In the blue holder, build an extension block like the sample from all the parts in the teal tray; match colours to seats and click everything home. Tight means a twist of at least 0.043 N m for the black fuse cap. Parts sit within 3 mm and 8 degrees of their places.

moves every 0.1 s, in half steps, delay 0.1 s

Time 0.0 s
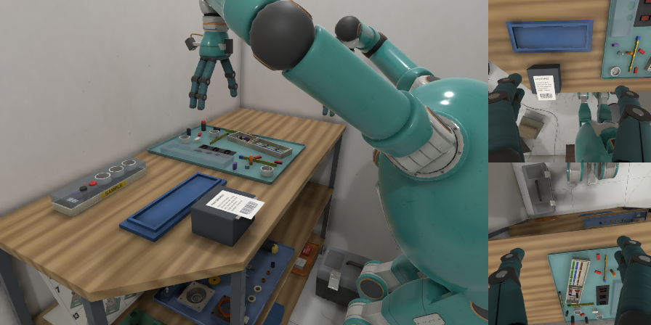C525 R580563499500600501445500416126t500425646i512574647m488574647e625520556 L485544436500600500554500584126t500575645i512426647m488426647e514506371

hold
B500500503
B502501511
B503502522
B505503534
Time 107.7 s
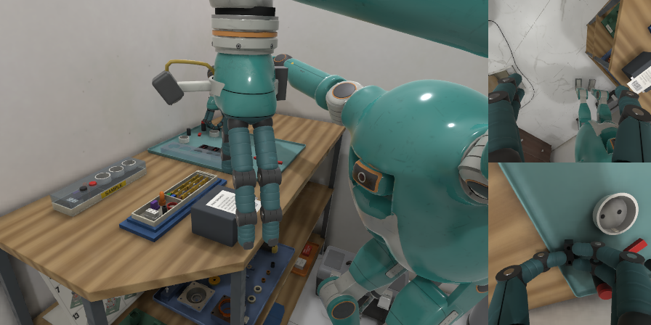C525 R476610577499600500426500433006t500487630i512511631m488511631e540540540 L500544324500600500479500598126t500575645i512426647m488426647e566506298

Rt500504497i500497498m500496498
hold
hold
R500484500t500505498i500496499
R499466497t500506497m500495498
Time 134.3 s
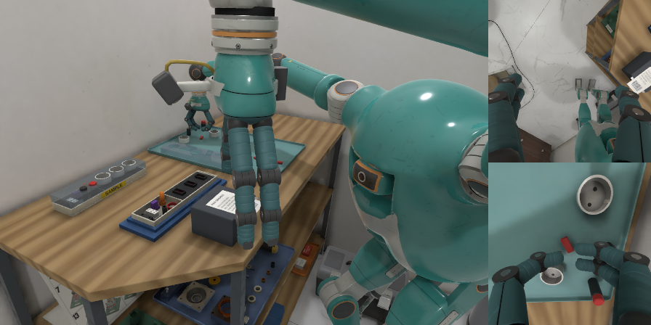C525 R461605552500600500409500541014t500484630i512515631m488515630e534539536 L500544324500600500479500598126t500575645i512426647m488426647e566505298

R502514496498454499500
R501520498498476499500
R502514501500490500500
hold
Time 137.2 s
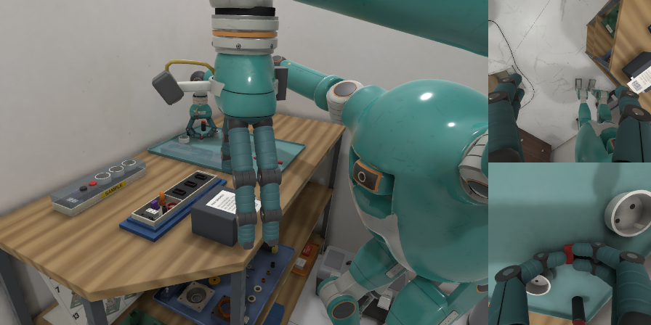C525 R462612552500600500400500508006t500487629i512511630m488511630e534541537 L500544324500600500479500598126t500575645i512426647m488426647e566506298

R496462478t500507497i500495498m500495498
R494462454500504500500
R490474427500514500500t500508496i500494497m500494497
R486486405500524500500t500508495i500492497m500493497
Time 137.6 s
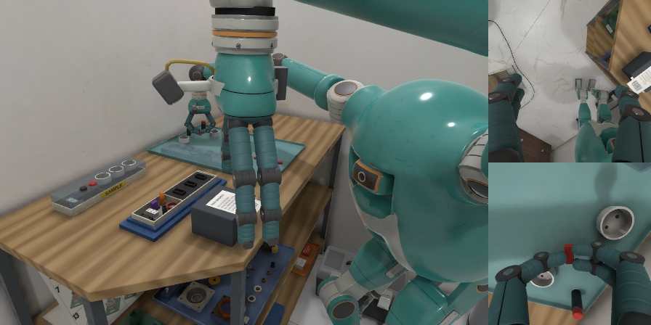C525 R462605547500600500400500509006t500488630i512511631m488511630e535539537 L500544324500600500479500598126t500575645i512426647m488426647e566505298

R484490395500536500500
R484490395498544499500t500510494i500491496m500492496e480492483
R486492396498548499500e474494480
R485492393500550500500
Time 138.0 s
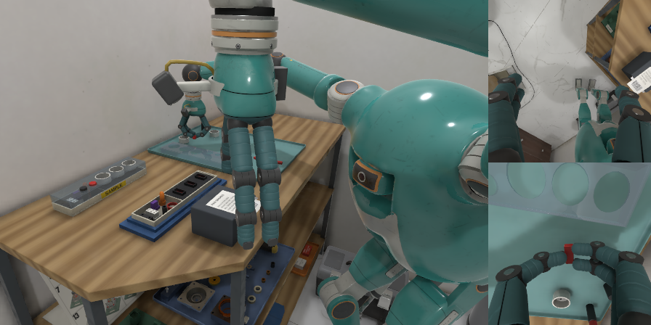C525 R459603526500600500406500533006t500488630i512511631m488511631e532537535 L500544324500600500479501598126t500575645i512426647m488426647e566506298

R486492396500552500500
R486492396497550501500
R486492396497550501500
R487492394500550500500
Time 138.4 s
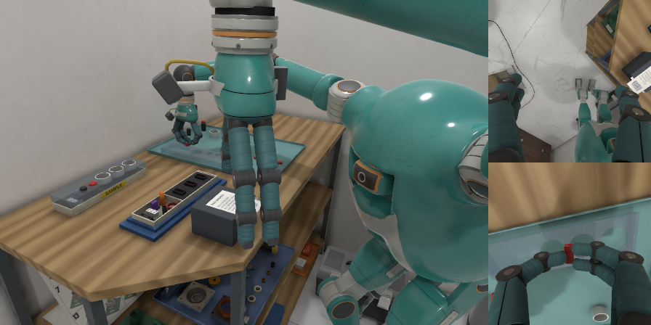C525 R456601503500600500424500565006t500488630i512511631m488511631e525538529 L500544324500600500479500598126t500575645i512426647m488426647e566506298

R487490394500550500500
R486492396500550500500e456500450
R486492396500550500500e455494443
R486492396500550500500
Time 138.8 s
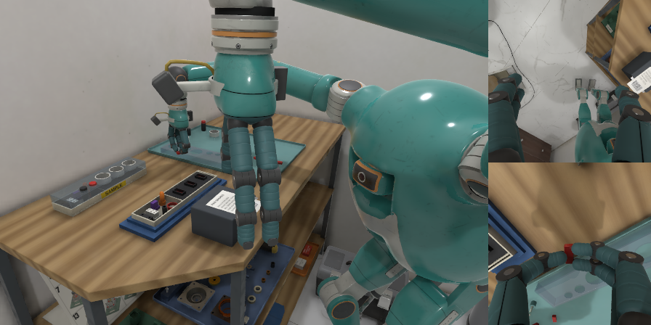C525 R453599481500600500452500588006t500488630i512511631m488511631e516539520 L500544324500600500479501598126t500575645i512426647m488426647e566505298

R486492396499550502500
R486492396499550502500
R486492396498550499500
R487492394498550499500e463496418
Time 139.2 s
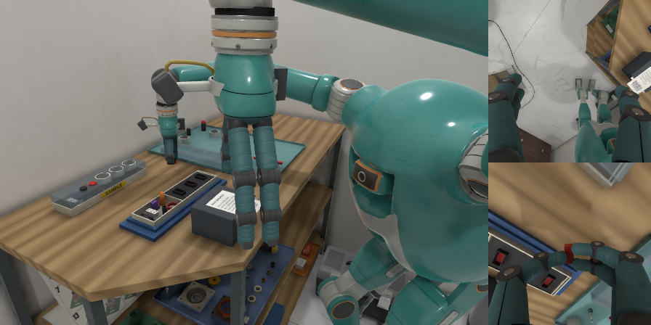C525 R450597458500600500488500599006t500488630i512511631m488511631e506539506 L500544324500600499479501598126t500575645i512426647m488426647e566505298

R487492394500550500500
R486490396501548503500
R486492401499540502500
R487494406500530500500
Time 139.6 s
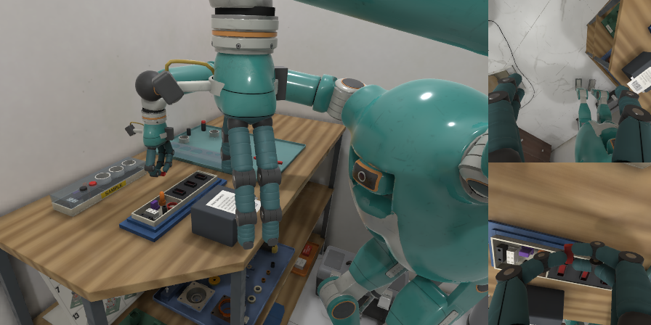C525 R446595435500600500524500597006t500488630i512511631m488511631e499539487 L500544324500600500479501598126t500575645i512426647m488426647e566505298

R490498419500518500500
R491504435500508500500
R494504463
hold
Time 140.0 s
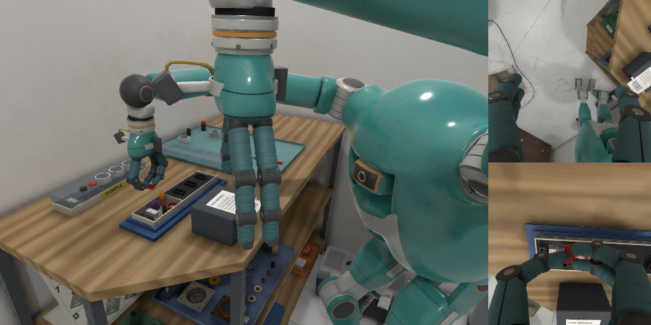C525 R444595418500600500539500592006t500488630i512511631m488511631e497540469 L500544324500600500479500598126t500575645i512426647m488426647e566505298

R500498500499500502500
hold
R500500500
B499500499
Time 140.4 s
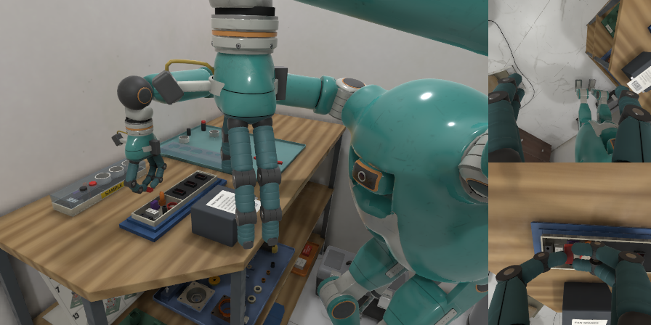C525 R444595416500600500539500592006t500488630i512511631m488511631e497540468 L500544324500600500479500598126t500575645i512426647m488426647e566505298

B491503491
B477507479
B465511468
B463512466
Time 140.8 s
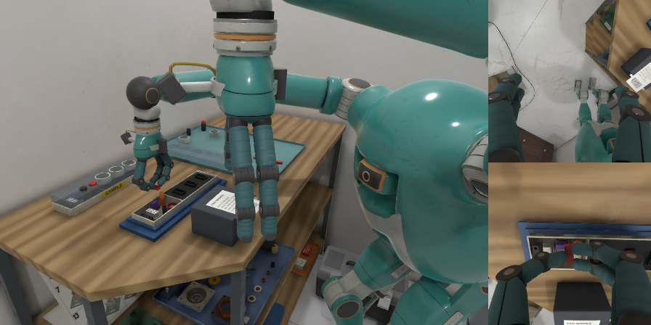C525 R452595425500600500544500590006t500488630i512511631m488511631e509540474 L503545329501600500484500599126t500575645i512426647m488426647e568505300

B471509473
B486504487
hold
hold
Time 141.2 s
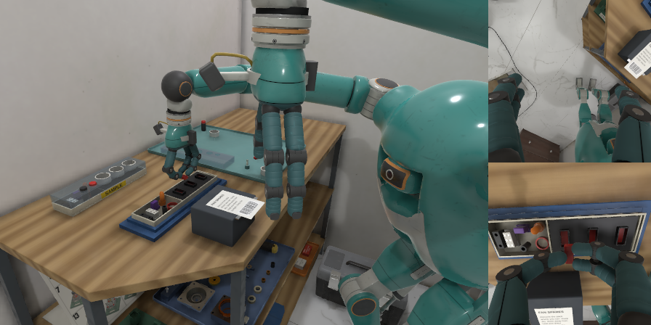C525 R463594432499600500548501587006t500488630i512511631m488511631e520540478 L508544334500600500489500599126t500575645i512426647m488426647e571505302

hold
hold
hold
hold
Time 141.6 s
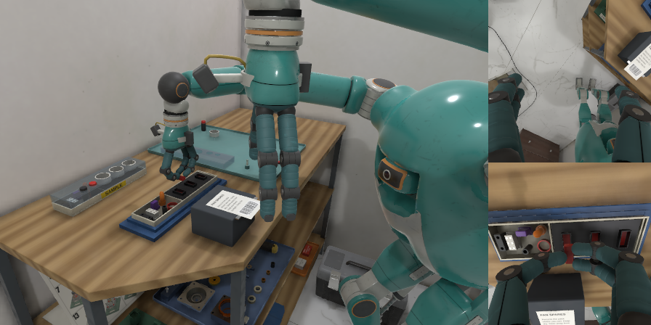C525 R461595432500600500548500588006t500488630i512511631m488511631e520540478 L507544334500600500489500599126t500575645i512426647m488426647e571505302

hold
R498508499495500506500
R498514499489500512500
R497520501486500518500
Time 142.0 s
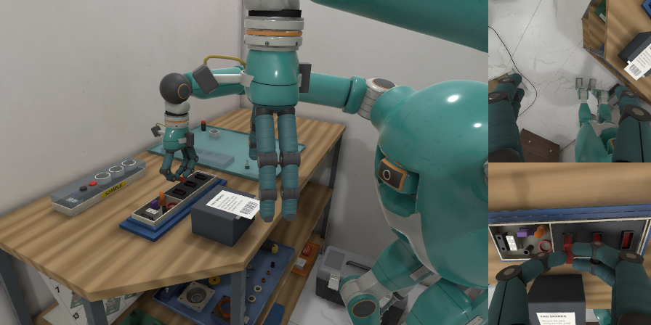C525 R461596432497600497548504588006t500488630i512511631m488511631e520541480 L507544334500600500489500599126t500575645i512426647m488426647e571505302

R496520500486500518500
R498520499490500511500
R501518498495500504500
R501512498
